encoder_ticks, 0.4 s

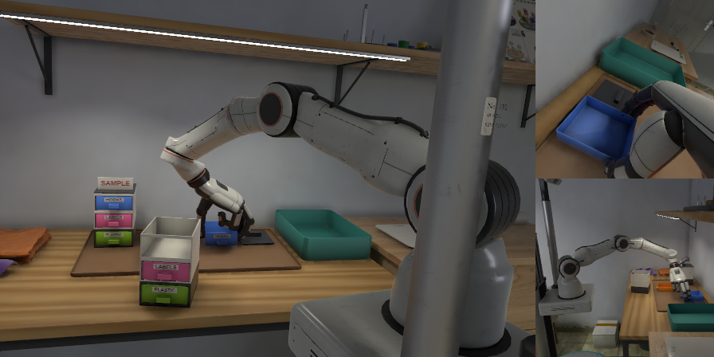R joints -18 67 48 -67 92 108, 817 88 40, 24 -4 -97, -15 -99 0, 90, tips 21 12 177, 34 124 178, 9 124 178, -14 57 88, -30 57 79. Torso joints 507. Base. Camera -335 474 421, 90 -41 -17, -40 -91 7
1838,2806,2589,1283,3094,3275,90,21,12,177,34,124,178,9,124,178,-14,57,88,-30,57,79,507,0,0,2048

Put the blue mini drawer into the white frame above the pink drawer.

1839,2771,2591,1273,3127,3240,75,23,43,174,33,106,177,9,108,176,-14,58,82,-30,59,75,507,0,0,2048
